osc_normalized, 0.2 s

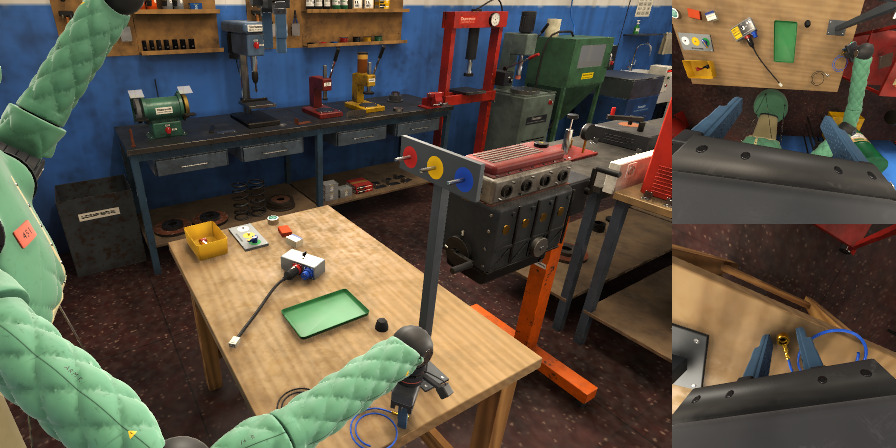R 893 -446 12, 0 0 -100, -69 -72 0, 34. L 729 -41 788, 0 0 -100, 0 -100 0, 110. Camera 489 -1062 865, 32 84 -44, 94 -35 0

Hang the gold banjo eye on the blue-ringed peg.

[0.002, 0.003, 0.000, 0.000, 0.000, 0.000, 0.94, 0.000, 0.000, 0.000, 0.000, 0.000, 0.000, -1.00]
